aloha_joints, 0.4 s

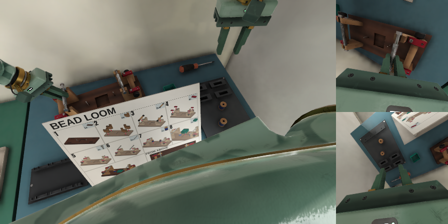R joints 91 70 -74 126 147 -130 -54, 344 -307 315, -6 0 -100, 38 93 -2, 36. L joints 77 41 -90 71 124 -76 -134, 542 226 118, 1 -39 -92, -3 92 -39, 12. Torso joints 426. Base. Head -23 63. Camera 97 -24 597, 42 -18 -89, -39 -92 0
[1.337, 0.716, -1.569, 1.232, 2.168, -1.323, -2.336, 0.11, 1.587, 1.222, -1.295, 2.190, 2.570, -2.267, -0.945, 0.33, 0.426, 0.000, 0.000, 0.000, -0.399, 1.100]

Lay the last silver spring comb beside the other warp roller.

[1.321, 0.706, -1.571, 1.219, 2.158, -1.312, -2.336, 0.00, 1.587, 1.223, -1.295, 2.190, 2.569, -2.266, -0.945, 0.33, 0.426, 0.000, 0.000, 0.000, -0.399, 1.100]
